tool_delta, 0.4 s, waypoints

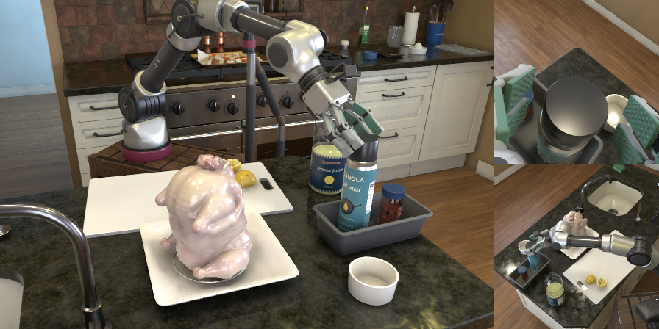R 241 333 835, 60 64 -48, -62 0 -78, 86. Camera 579, 1 43 91, 100 -1 0

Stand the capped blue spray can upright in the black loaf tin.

R501499425500500500500
